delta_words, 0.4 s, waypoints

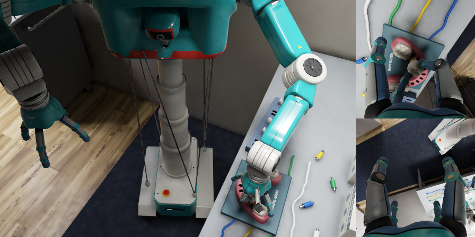R -309 583 444, 0 100 0, 100 0 -5, 126, tips 0 -73 123, 72 0 123, 0 72 123, -72 0 123. L 195 892 439, 1 100 0, -78 1 -62, 22, tips 0 18 122, 76 0 122, 0 -17 122, -76 0 122. Base. Camera 988, -3 76 65, 100 3 0

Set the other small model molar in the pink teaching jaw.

R right 0m500500500 L down 3 tipaway 0 close 15t500490495i500500500m500514493r500500500 B500500500
